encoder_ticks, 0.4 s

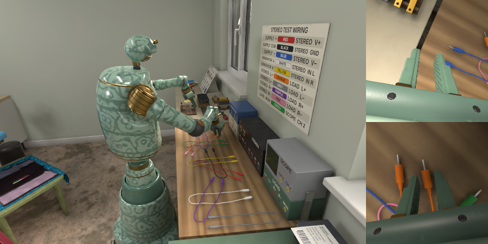R joints 58 -4 -67 61 59 -78 37, 555 88 24, 30 27 -91, 67 -74 0, 23. L joints 42 63 -38 126 86 -106 83, 465 316 175, 40 2 -91, 1 -100 -2, 23. Torso joints 313. Base. Camera 43 -1126 707, 20 89 -41, 97 -25 -7
2706,2007,1291,2738,2719,1164,2472,23,2527,2763,1616,3482,3026,840,2988,23,313,0,0,2048

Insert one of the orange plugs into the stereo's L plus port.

2701,2000,1288,2717,2710,1182,2462,23,2527,2763,1616,3481,3026,840,2987,23,313,0,0,2048
